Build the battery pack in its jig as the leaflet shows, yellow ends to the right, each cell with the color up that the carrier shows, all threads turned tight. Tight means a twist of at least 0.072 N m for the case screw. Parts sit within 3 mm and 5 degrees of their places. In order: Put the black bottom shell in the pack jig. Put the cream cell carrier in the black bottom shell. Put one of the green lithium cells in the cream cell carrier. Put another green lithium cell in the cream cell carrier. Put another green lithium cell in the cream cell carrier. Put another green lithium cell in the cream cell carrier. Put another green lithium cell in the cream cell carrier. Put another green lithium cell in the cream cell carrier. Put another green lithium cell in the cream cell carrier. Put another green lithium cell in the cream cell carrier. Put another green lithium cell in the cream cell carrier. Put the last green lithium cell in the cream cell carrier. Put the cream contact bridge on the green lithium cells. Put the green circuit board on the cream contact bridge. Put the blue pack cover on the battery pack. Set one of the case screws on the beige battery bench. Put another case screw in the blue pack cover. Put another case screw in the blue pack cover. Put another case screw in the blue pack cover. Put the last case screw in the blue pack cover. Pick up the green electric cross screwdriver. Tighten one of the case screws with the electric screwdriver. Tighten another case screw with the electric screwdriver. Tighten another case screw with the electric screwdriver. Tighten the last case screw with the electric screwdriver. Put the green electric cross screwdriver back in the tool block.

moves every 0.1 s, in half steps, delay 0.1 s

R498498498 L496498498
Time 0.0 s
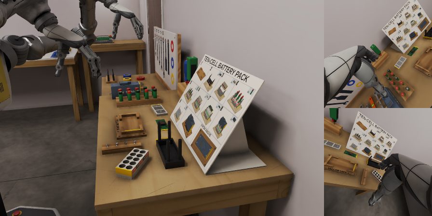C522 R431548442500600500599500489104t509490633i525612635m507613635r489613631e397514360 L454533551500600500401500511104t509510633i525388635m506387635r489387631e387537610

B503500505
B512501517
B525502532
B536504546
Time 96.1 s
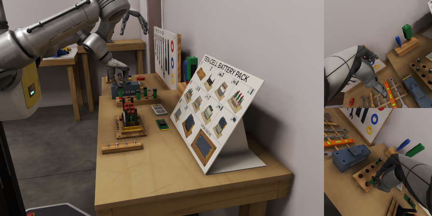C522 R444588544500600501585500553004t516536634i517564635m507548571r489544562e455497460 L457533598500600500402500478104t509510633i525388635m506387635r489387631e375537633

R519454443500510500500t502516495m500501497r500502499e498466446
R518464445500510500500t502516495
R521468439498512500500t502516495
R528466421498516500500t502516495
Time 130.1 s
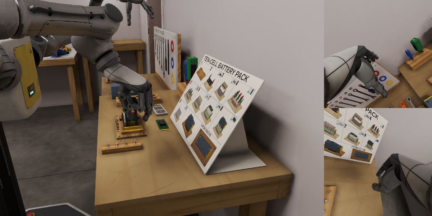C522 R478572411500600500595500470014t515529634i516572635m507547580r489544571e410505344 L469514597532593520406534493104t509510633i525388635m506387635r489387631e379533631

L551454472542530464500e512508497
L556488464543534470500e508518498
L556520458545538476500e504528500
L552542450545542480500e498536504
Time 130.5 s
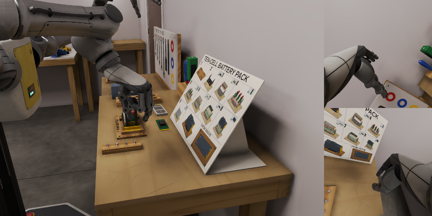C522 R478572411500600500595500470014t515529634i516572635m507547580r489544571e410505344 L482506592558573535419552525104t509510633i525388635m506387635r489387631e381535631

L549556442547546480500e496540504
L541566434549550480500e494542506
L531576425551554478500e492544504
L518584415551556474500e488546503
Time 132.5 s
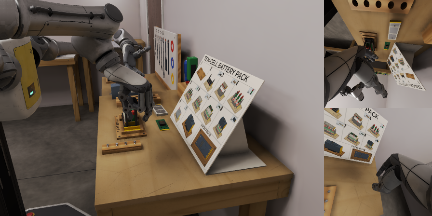C522 R478572411500600500595500470014t515529634i516572635m507547580r489544571e410505344 L478564531571499429531410532104t509510633i525388635m506387635r489387631e387555628

L503552512593534474500e553434480
Re504498502 L471520473585554474500e555412476
L450502458577564477500e551404474
L443500467571566481500e539410476
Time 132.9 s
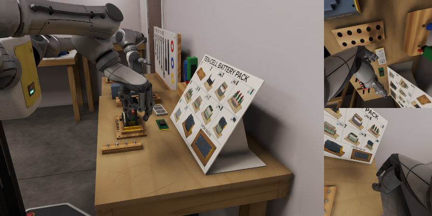C522 R478572411500600500595500470014t515529634i516572635m507547580r489544571e410505344 L477576532553534422511406467104t509510633i525388635m506387635r489387631e397540624

L445498484567562485500e531410473
L446500498563558487500e521414475
L452500510561554489500e513418477
L455496520556550493500e507422476
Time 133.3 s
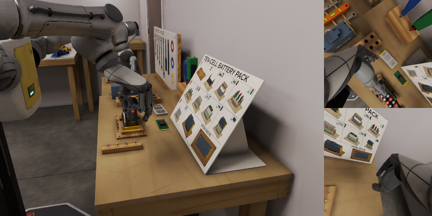C522 R478572411500600500595500470014t515529634i516572635m507547580r489544571e410505344 L465578530525565429477433430104t509510633i525388635m506387635r489387631e401521619

L459494526554546494500e503428476
L463492530552542496500e501434476
L468490535548536498500e499442476
L472486535544532500500e495444480
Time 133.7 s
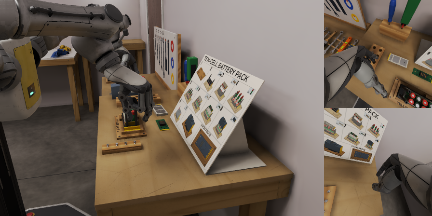C522 R478572411500600500595500470014t515529634i516572635m507547580r489544571e410505344 L456578536509588454450464421104t509510633i525388635m506387635r489387631e400507615

L472486535542528500500e493448482
L474484535538524500500e493454482
L479484533534522502500e491462486
L483486529528518503500e493466486
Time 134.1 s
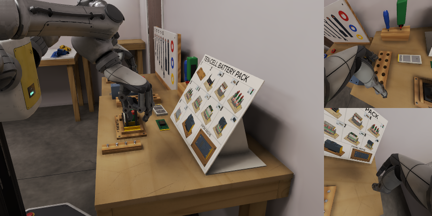C522 R479572410500600500595500470014t515529634i516572635m507547580r489544571e410505344 L452575544504597477436484425104t509510633i525388635m506387635r489387631e398499612

L485488525524514501500e493472488
L487488521520512501500e494478490
L487490517516508501500e496484492
L491492512512506501500e498488494
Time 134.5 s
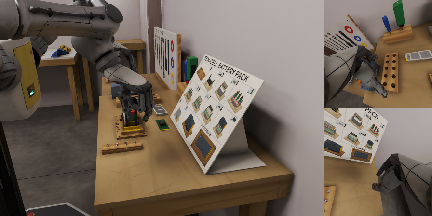C522 R479572410500600500595500470014t515529634i516572635m507547580r489544571e410505344 L448573551501600496427498431104t509510633i525388635m506387635r489387631e396492610

L494496508
hold
L498498502
hold
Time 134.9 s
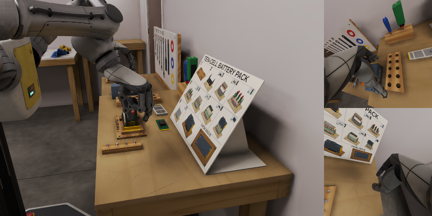C522 R479572410500600500595500470014t515529634i516572635m507547580r489544571e410505344 L448572552500600500426500433104t509510633i525388635m506387635r489387631e395491609

hold
hold
hold
L496498502
hold
L496498502
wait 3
Lr500501500
Lr499519501
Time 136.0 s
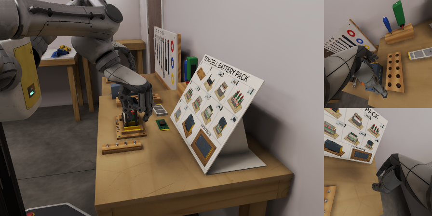C522 R478572411500600500595500470014t515529634i516572635m507547580r489544571e410505344 L447572552500600500426500433104t509510633i525388635m506387635r489387631e395491609

Li501500500r499551488
Lr500567456
Lr501549446
Lr502520457
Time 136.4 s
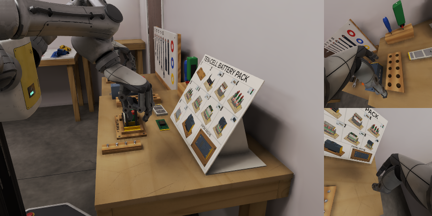C522 R478572411500600500595500470014t515529634i516572635m507547580r489544571e410505344 L447572552500600500426500433104t509510633i526388635m506387635r488455594e395491609

hold
Lr501501493
L500500500t500497501i500502501m500501500r500499495
L515514489500506500500t501493501i500505501m500505500
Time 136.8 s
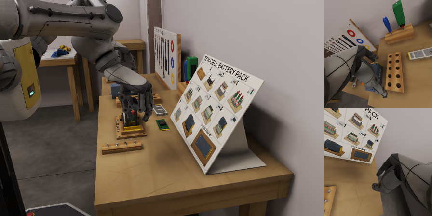C522 R478572411500600500595500470014t515529634i516572635m507547580r489544571e410505344 L447572552500600500426500433104t509510633i526388635m506387635r490458575e395491609

L535530476500512500500t502490501i500509501m500508500
L558544463500518500500t502489500i500509500m500511500r500500499
L570552455500522500500t502491499m500511500
L574556449500524500500t501491500m500511500
